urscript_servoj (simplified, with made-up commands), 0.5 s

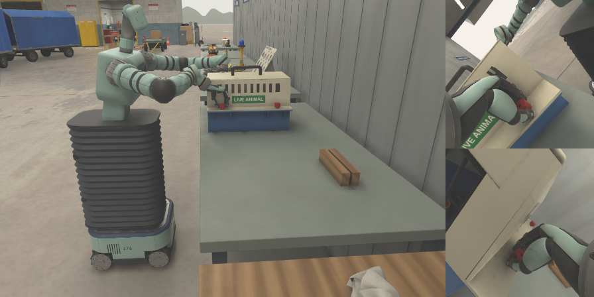R joints 70 67 -55 130 64 -92 101, 531 -162 144, 24 2 -97, 97 11 24, 18, tips 14 20 104, 18 49 105, 2 53 106. L joints 70 62 -47 87 150 -85 -41, 535 165 146, -2 -25 -97, 11 96 -25, 20, tips 15 -20 105, 18 -51 105, 4 -54 105. Torso joints 176. Base. Camera 460 -1630 507, 4 93 -37, 100 -5 -2
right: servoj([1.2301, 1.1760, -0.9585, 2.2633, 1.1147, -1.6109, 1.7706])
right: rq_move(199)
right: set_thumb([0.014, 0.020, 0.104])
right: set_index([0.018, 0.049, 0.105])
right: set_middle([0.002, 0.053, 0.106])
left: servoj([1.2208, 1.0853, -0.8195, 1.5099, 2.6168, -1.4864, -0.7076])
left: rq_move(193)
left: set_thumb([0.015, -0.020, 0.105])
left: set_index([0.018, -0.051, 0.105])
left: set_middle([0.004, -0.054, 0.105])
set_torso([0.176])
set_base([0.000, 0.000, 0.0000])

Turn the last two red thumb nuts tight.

right: servoj([1.2320, 1.1734, -0.9611, 2.2662, 1.1145, -1.6208, 1.7774])
right: rq_move(245)
right: set_thumb([0.013, 0.032, 0.101])
right: set_index([0.017, 0.042, 0.102])
right: set_middle([0.004, 0.041, 0.101])
left: servoj([1.2219, 1.0848, -0.8206, 1.5118, 2.6148, -1.4866, -0.7069])
left: rq_move(241)
left: set_thumb([0.012, -0.034, 0.101])
left: set_index([0.018, -0.043, 0.102])
left: set_middle([0.004, -0.048, 0.103])
